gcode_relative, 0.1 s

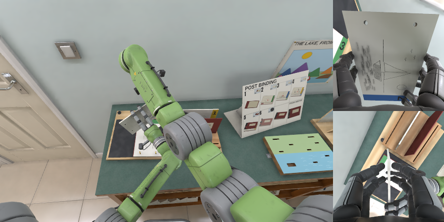R 616 40 253, 16 -23 -96, -84 -54 -1, 14, tips 18 -15 146, 18 15 146, -18 14 146, -18 -14 147. L 581 108 174, 84 54 3, -18 23 96, 126, tips 18 80 142, 18 -79 142, -18 -79 142, -18 80 142. Base. Camera 110 0 796, 63 -2 -78, -2 -100 0

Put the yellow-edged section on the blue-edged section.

T1 G91 G1 X10.0 Y-15.7 Z10.3 A0.0 B0.0 C0.0 S26.9
